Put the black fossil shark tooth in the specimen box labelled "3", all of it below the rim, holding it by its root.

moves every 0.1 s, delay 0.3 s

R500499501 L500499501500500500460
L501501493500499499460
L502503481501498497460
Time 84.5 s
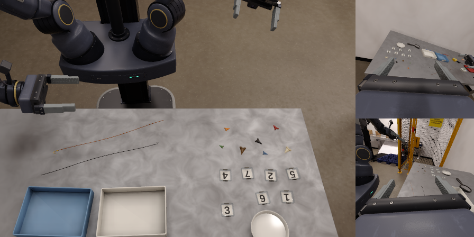C556 R433654369598516514517478404110e357600422 L557637421480524405405473513110e503582483

L503508467502496496500
L505512455503494494500
L506518449504493494460
L506522449506492494460
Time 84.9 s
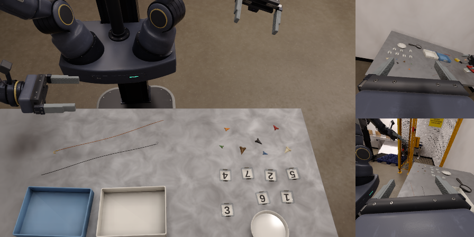C556 R433654369598516514517478404110e357600422 L558639414484526405404476510097e503582483

L507527451507490495464
L506531453507489495500
L506535455508488496500
L506538458509487497500
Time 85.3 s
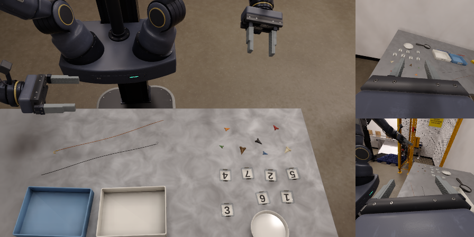C556 R433654369598516514517478404110e357600422 L561648393496534406401483498040e509583482

L505538464510486498500
L504535472510486499500
L504531477509487500500
L503527482508489501500
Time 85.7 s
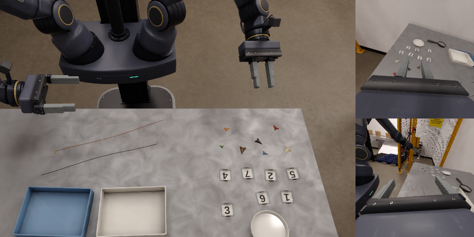C556 R433654369598516514517478404110e357600422 L563663375514545412403489479032e519585474

L502525486508490501500
L501523488508490501500
L501521490507491502500
L501517492506491502500
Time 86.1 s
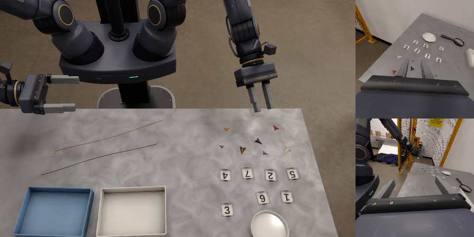C556 R433654369598516514517478404110e357599422 L565675367527555421408491463032e526588465

L502516494506491502500
L501513493506491501500
L503517494508489502500
L502519494509487503500
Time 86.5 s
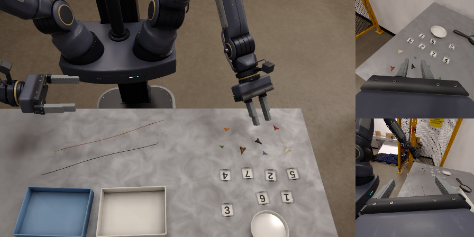C556 R433654369598516514517478404110e357599422 L565683362534563430413493451032e521588451

L502519496510486503500
L501515498509487503500
L501510499507490502500
L500507500505492502500
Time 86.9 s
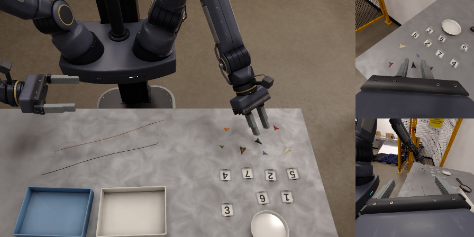C556 R433654369598516514517478404110e357599422 L566691360542572445423497436032e508591434

L500504501
L500502501501498501500
hold
hold
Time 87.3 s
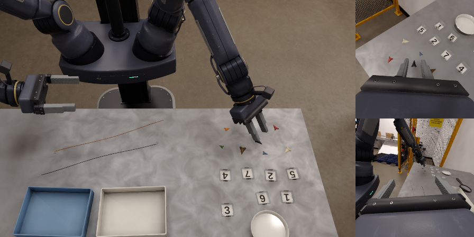C556 R433654369598516514517478404110e357599422 L566694359546577456431500428032e503594427

hold
hold
hold
L500498502
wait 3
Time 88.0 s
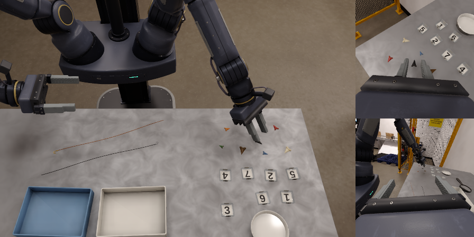C556 R433654369598516514517478404110e357599422 L566694359546578457431500427032e503594427

L501507500500499500500
L501514499
L500517499500499500500
L500514501500499500500
